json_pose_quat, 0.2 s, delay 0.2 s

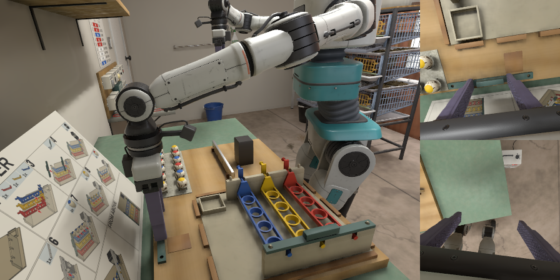R 430 -95 247, 0 0 -100, 0 -100 0, 128. L 513 590 40, 0 0 -100, -35 94 0, 75. Base. Camera 323 987 396, 15 -91 -39, -99 -13 -7
{"right": {"position": [0.430, -0.095, 0.247], "rotation": [0.000, -1.000, 0.000, 0.000], "gripper": 0.128}, "left": {"position": [0.513, 0.590, 0.040], "rotation": [0.000, 0.177, -0.984, 0.000], "gripper": 0.075}, "base": [0.000, 0.000, 0.000]}

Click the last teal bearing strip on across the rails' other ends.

{"left": {"rotation": [0.000, 0.178, -0.984, -0.001], "gripper": 0.049}}
